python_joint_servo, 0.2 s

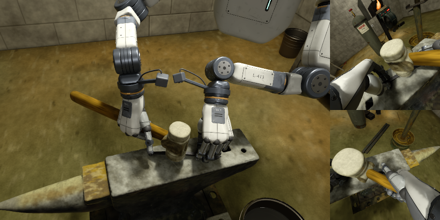R joints 48 34 -56 79 62 -70 44, 481 -106 14, -41 34 -85, 90 0 -44, 0, tips 65 97 78, 21 32 76, 5 29 63, -12 29 56, -27 33 62. L joints 31 12 -59 96 -12 -94 89, 471 36 16, 18 -5 -98, -84 -53 -13, 7, tips 15 -35 124, 24 -57 125, 6 -57 126, -10 -40 66, -21 -40 59. Torso joints 486. Camera 850 93 539, -64 -29 -71, -47 88 6
right.servo_j([0.840, 0.590, -0.983, 1.376, 1.080, -1.229, 0.771])
right.gripper.move(0.000)
right.move_thumb(0.065, 0.097, 0.078)
right.move_index(0.021, 0.032, 0.076)
right.move_middle(0.005, 0.029, 0.063)
right.move_ring(-0.012, 0.029, 0.056)
right.move_little(-0.027, 0.033, 0.062)
left.servo_j([0.538, 0.208, -1.031, 1.682, -0.213, -1.644, 1.549])
left.gripper.move(0.007)
left.move_thumb(0.015, -0.035, 0.124)
left.move_index(0.024, -0.057, 0.125)
left.move_middle(0.006, -0.057, 0.126)
left.move_ring(-0.010, -0.040, 0.066)
left.move_little(-0.021, -0.040, 0.059)
torso.move(0.486)

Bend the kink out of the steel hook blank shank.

right.servo_j([0.839, 0.594, -0.980, 1.383, 1.081, -1.225, 0.770])
right.move_thumb(0.064, 0.096, 0.079)
right.move_index(0.022, 0.031, 0.066)
right.move_middle(0.006, 0.033, 0.057)
right.move_ring(-0.012, 0.032, 0.051)
right.move_little(-0.027, 0.034, 0.059)
left.servo_j([0.536, 0.209, -1.033, 1.675, -0.216, -1.639, 1.552])
left.gripper.move(0.000)
left.move_thumb(0.016, -0.042, 0.122)
left.move_index(0.023, -0.054, 0.124)
left.move_middle(0.006, -0.055, 0.124)
left.move_ring(-0.010, -0.040, 0.063)
left.move_little(-0.021, -0.040, 0.057)
